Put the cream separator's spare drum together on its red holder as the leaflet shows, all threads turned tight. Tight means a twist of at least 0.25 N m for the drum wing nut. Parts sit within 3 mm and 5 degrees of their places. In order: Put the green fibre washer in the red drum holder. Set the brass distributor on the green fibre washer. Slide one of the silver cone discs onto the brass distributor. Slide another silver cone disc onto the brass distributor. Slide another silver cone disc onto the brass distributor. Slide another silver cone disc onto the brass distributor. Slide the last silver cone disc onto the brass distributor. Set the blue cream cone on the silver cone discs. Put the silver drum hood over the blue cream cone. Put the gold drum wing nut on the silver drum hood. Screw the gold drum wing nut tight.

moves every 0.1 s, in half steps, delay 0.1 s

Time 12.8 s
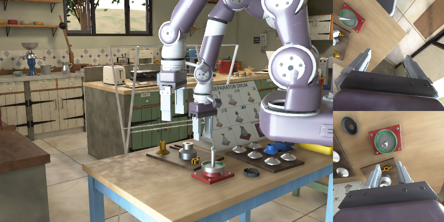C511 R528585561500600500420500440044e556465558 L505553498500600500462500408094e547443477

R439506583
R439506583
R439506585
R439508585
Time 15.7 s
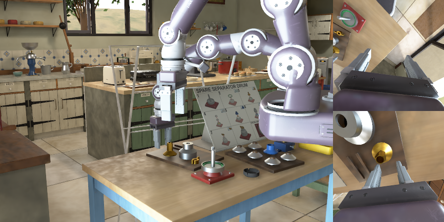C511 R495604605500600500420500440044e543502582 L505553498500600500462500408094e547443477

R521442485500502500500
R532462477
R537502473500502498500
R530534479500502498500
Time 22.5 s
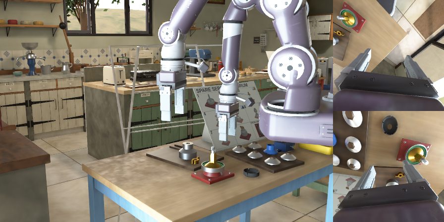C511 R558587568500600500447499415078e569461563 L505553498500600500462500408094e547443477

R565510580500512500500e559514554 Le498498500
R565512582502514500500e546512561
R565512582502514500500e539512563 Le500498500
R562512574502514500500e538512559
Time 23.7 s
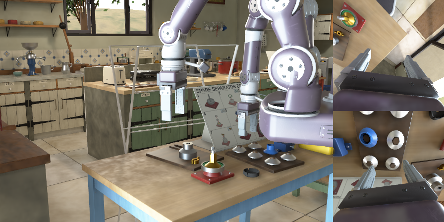C511 R583592600500600500432500426078e591467587 L505553498500600500462500408094e546443477

B500501499
B497508494
B492521484
B487535473
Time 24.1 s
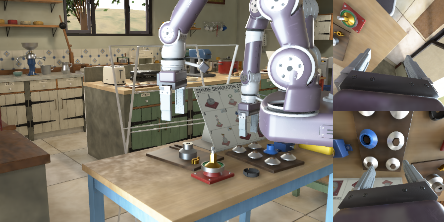C511 R584593599500600499431499427078e591467586 L505553499500600499460499408094e546443476

B483545466
B481550462
B482551462
R501500504 B484545465
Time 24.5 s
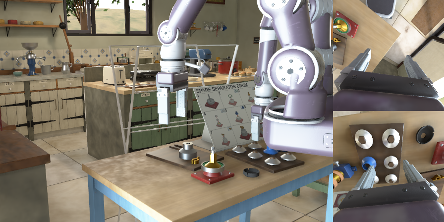C511 R595592575499600500423500436078e601467561 L504552484500600500450500413094e542443459

B487535473
B492521483
hold
hold
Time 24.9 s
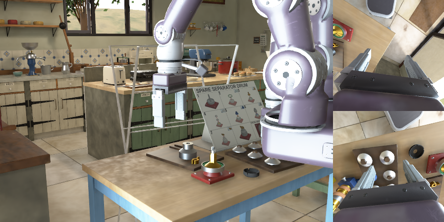C511 R598591564500600501420500441078e604467551 L503553479500600500445500417094e539443452

hold
hold
hold
hold
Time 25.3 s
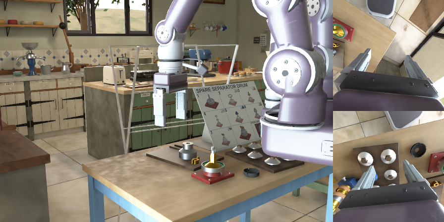C511 R599592566500600500420500441078e604467551 L503553481500600500445500416094e539443452

hold
hold
hold
R503518497
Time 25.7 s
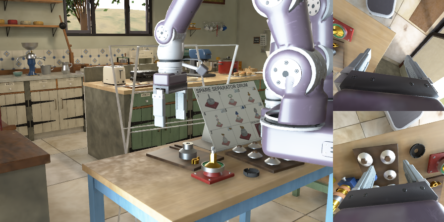C511 R599592566500600500420500440078e604467551 L503553481500600500445500416094e539443452

R505540495
R503554495
R502560498e496558511 Le500498500
R502554498e500554502 Le500498500
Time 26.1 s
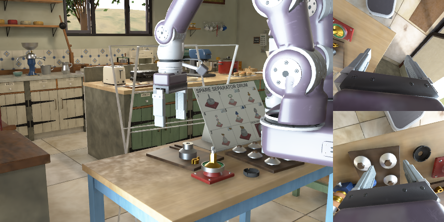C511 R599604565500600500420500440078e602478555 L503553481500600500445500416094e539443452

R502540498
R502528498
R502518498
R502508498
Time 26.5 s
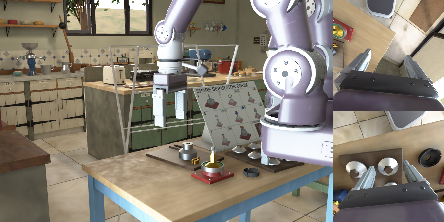C511 R599611565500600500420500440078e603485555 L503553481500600500445500416094e539443452

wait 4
R500498498
hold
R500498498
hold
hold
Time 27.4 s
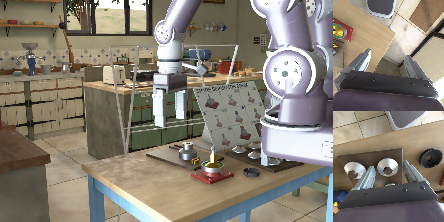C511 R599611565500600500420500440078e603485555 L503553481500600500445500416094e539443452

R502498500
R502498502500500500472
hold
hold
hold
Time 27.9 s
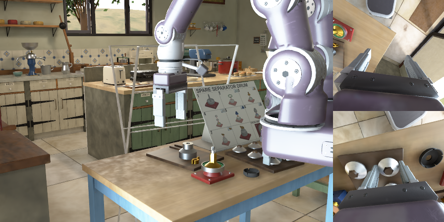C511 R599611566500600500420500440057e603485555 L503553481500600500445500416094e539443452

R500494500
R502476500
R500456498500500500490e500458498 Le500500500
R492436493e493438497 Le500502500
R482422492e486424491 Le502502500
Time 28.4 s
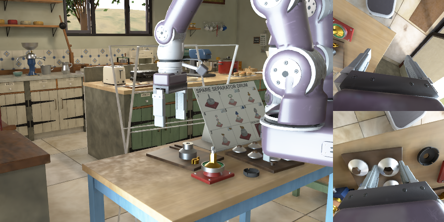C511 R599604566500600500420500440057e602476555 L503553481500600500445500416094e539443452

R462424484500498500500
R439436475
R422458470500496500500
R411476467498496500500
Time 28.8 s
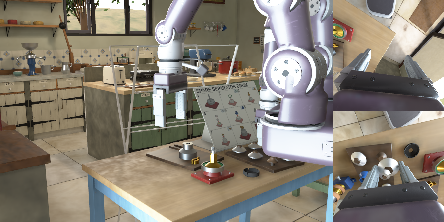C511 R591591563500600501420500440057e597465550 L503553481500600500445500416094e539443452

R406484465498496500500
R406486465
R406488465498496502500
R408488463498496502500
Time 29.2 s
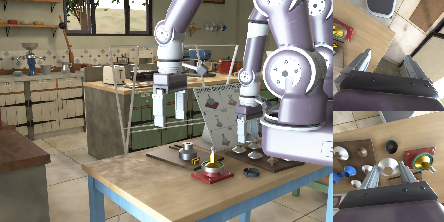C511 R568586555501600501422501438057e583463539 L503553481500600500445500416094e540443452

R408488463498496502500
R408488465500496502500
R415492468
R428498473498498502500
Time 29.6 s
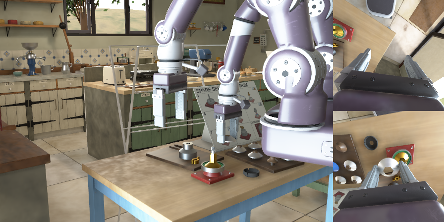C511 R548584548500600501424501435057e573465532 L503553481500600500445500416094e540443452

R455508481498498502500
R482516492
R495512497
R500506498
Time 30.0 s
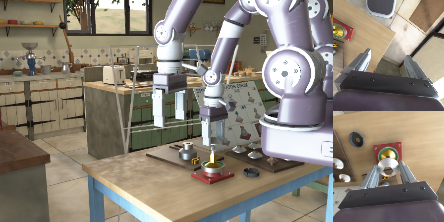C511 R540586545500600500424500434057e569468531 L503553481500600500445500416094e540443452

hold
hold
R500498500
hold
hold
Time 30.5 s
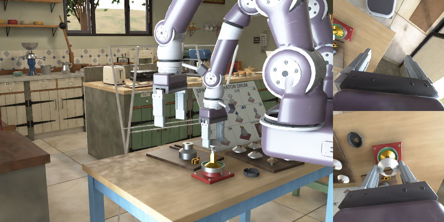C511 R539587545499600500424500434057e569468531 L503553481500600500445500416094e540443452

hold
R502512502
R505528503
R504536501
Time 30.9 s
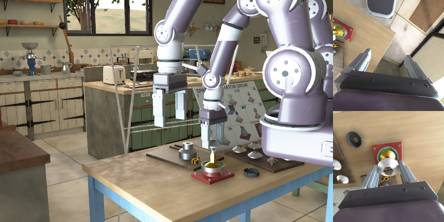C511 R539589545499600500424500434057e568469532 L503553480500600500445500416094e540443452

R502538500
R502538500
R502536500
R502534500
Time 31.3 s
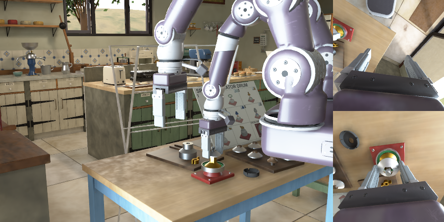C511 R540599545500600500424500434057e564477534 L503553481500600500445500416094e540443452

R502530500
R502522500
R503514497
R502506498
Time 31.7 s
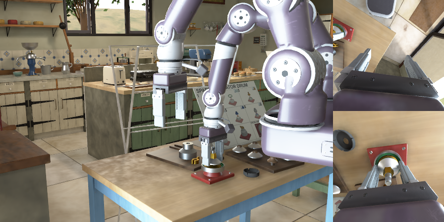C511 R540604545500600500424500434057e562482535 L503553481500600500445500416094e540443452

R502502500500500500511
hold
hold
hold
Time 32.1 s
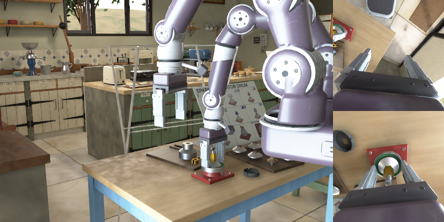C511 R540605545500600500424500434068e562482535 L503553481500600500445500416094e540443452

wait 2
R500474500
R500448500
R504424499
R511412502500500500510
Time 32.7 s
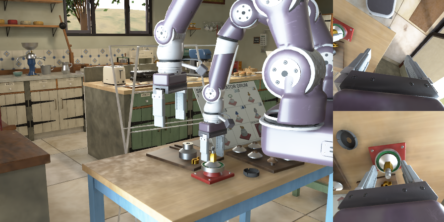C511 R540597545499600500424500434068e564478534 L503553481500600500445500416094e540443452

R540432514
R574464527
R592490537500502498500e553480525
R599506541e550492532
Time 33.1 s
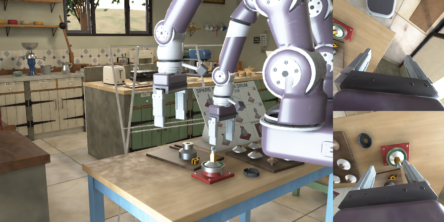C511 R553585551499600500424499435078e577464536 L503553480500600500445500416094e540443452

R601512541500502498500e547500539
R601512539500504498500e550502540 Le500498500
R601514539
R603514539502502500500
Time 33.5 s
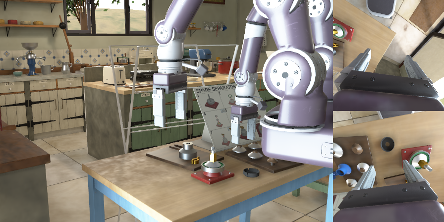C511 R574588560499600499423499436078e588465544 L503553481500600500445500416094e540444452

R603514539502502500500
R603514539502502498500
R601514539502502498500
R601514539500504498500
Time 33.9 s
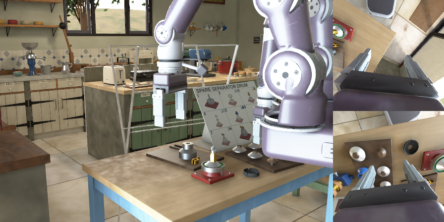C511 R596592568499600500422499438078e602467553 L503553481500600500445500416094e540444452

R601514539
R598520536
R573542525502502498500
R546560514
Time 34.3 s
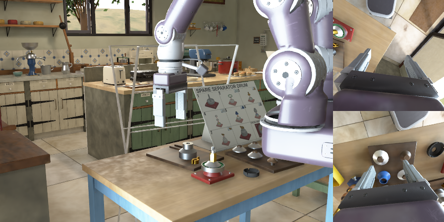C511 R614596576499600500421499439078e614470559 L503553481500600500445500416094e540444452

R522562505
R508556500e506554517 Le500498500
R502542498
R501526496
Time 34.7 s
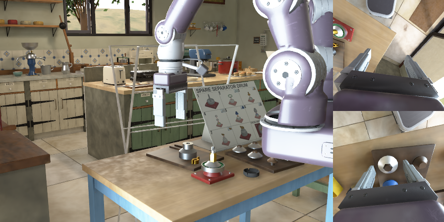C511 R618610577500600500421500439078e618484566 L503553481500600500445500416094e540444452

R501512496
hold
hold
R502498500
hold
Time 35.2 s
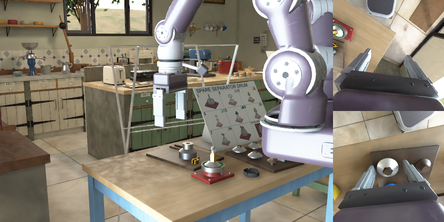C511 R618611577500600500421500439078e618485566 L503553481500600500445500416094e540444452

R504498499
R502498500500500502472
hold
hold
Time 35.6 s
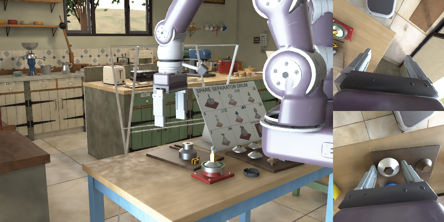C511 R619611578500600500421500439057e619485566 L503553481500600500445500416094e540444452

R502498498500500500500
R502496498
R500476498
R497450497500500500490e498454492 Le500498500
R488426492
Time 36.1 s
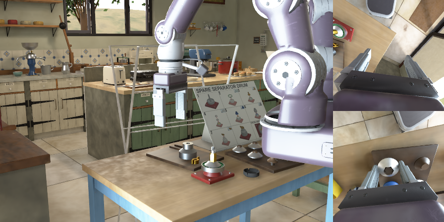C511 R618606578500600500421500439057e618480564 L503553481500600500445500416094e540443452

R475414487
R447424475500498500500
R422442464500496500500
R409466459498496500500
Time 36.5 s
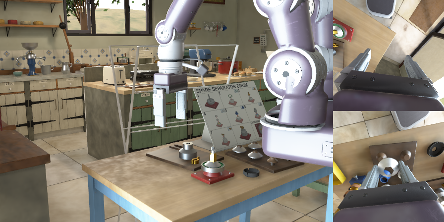C511 R610591574500600501421501439057e614468557 L503553481500600500445500416094e540443452

R403482458498496500500
R399490459498496502500
R398490457498496502500
R400490455498496502500
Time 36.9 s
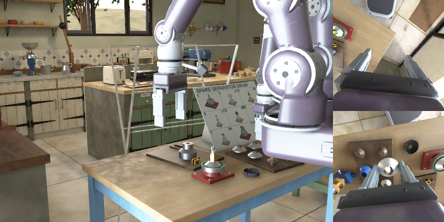C511 R586587564501600500423501436057e595463548 L503553481500600500445500416094e540443452

R400490455498496502500
R400490455498496502500
R398490455498496502500
R400490455498496502500
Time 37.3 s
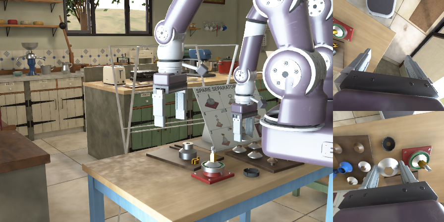C511 R564585555501600501425501434057e583463539 L503553481500600500445500416094e540443452

R400490457
R407492459498496502500
R418496463
R445510475
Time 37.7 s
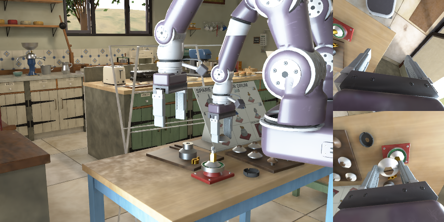C511 R545584548500600500427500432057e575465534 L503553481500600500445500416094e540443452

R473520488
R491516496
hold
hold
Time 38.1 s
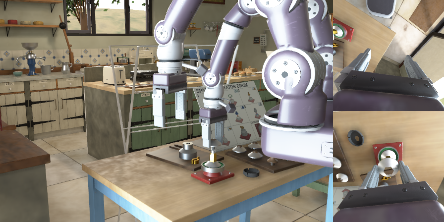C511 R540587545500600500427499432057e569468532 L503553481500600500445500416094e540443452

hold
R502518498
R502538498
R502546500
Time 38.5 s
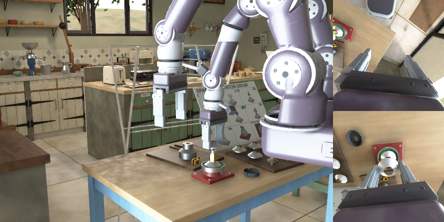C511 R540591545500600500427500432057e567472533 L503553480500600500445500416094e540443452

R502546500
R502544500
R502542498
R503532497
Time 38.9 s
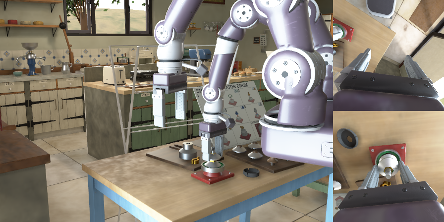C511 R540602545500600500427499432057e563480535 L503553481500600500445500416094e540443452

R502520500
R502508500
R502502500502500500511
hold
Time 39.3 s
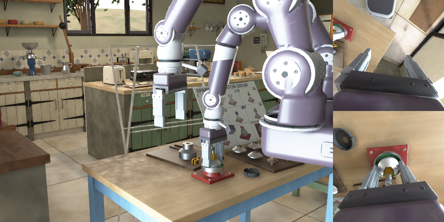C511 R540605545500600500427500432067e562482535 L503553481500600500445500416094e540443452

hold
hold
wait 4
R502476500
R502448502
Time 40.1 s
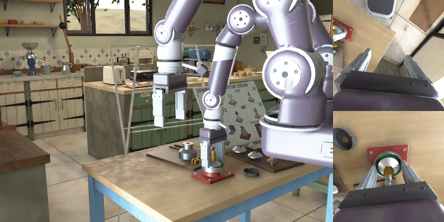C511 R540604545500600500427500432068e562482535 L503553481500600500445500416094e540443452

R502422502
R509412504498500500510
R534434525
R562468548500504498500
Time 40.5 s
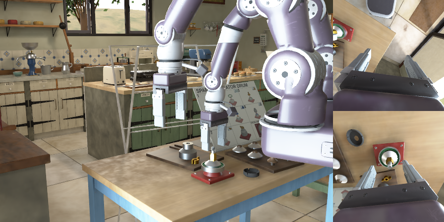C511 R541588547499600500427499432078e569470533 L503553480500600500445500416094e540443452

R577498561500506498500
R584512565
R587518567500504500500
R587518567502506500500
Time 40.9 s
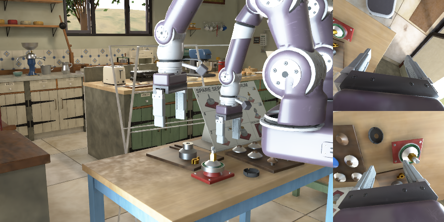C511 R560588562499600499425499434078e581467544 L503553481500600500445500416094e540443452

R586518565502506498500
R584518565502506498500
R584520565502506500500
R581526562502504500500
